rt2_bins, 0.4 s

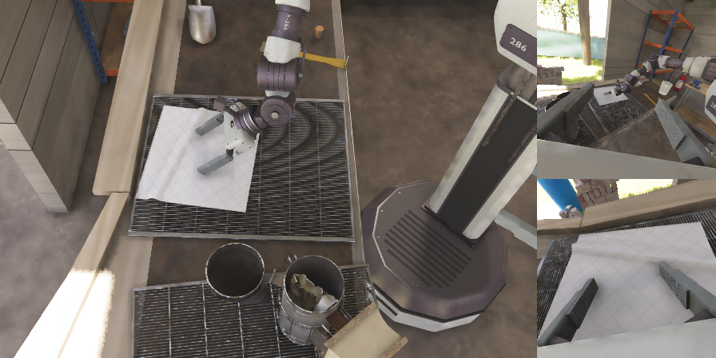R 610 -473 27, 61 -48 -63, -62 -79 0, 104. L 488 136 417, 5 -99 -11, -100 -5 -4, 104. Camera 1034 143 1056, -39 -37 -84, -71 70 3

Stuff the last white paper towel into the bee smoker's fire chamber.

0 130 126 123 128 128 127 72 127 128 128 128 128 128 0
